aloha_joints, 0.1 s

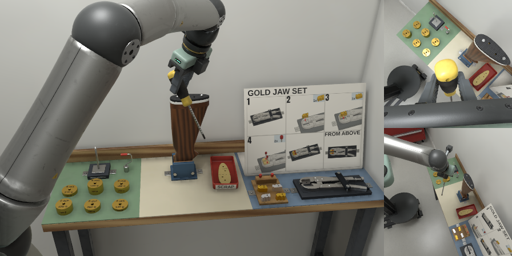R joints 73 33 42 78 2 73 95, 494 -340 398, 27 30 -91, 74 -67 0, 33. Torso joints 576. Camera -435 -286 821, 86 -8 -51, -10 -100 -1
[1.274, 0.578, 0.740, 1.367, 0.039, 1.280, 1.666, 0.30, 0.576]

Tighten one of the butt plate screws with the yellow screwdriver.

[1.302, 0.586, 0.752, 1.263, 0.174, 1.311, 1.729, 0.00, 0.576]
